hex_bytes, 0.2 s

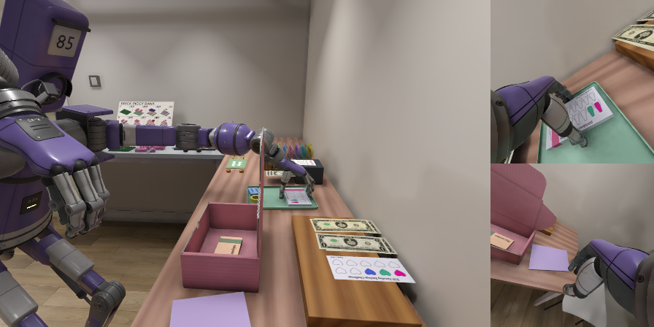R -224 170 317, 0 100 0, 94 0 -35, 30, tips 15 25 124, 21 69 125, 4 69 125, -12 70 122. L 176 369 854, 8 100 0, -100 8 -3, 83, tips 14 3 125, 21 -94 126, 4 -98 125, -13 -97 122. Base. Camera 1170, 0 29 96, 100 0 0

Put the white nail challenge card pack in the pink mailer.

800800800800800800B088008008008008008008008008008008008007F68228048157F48015B97FF7F47FF800800800800800800801826800800800800
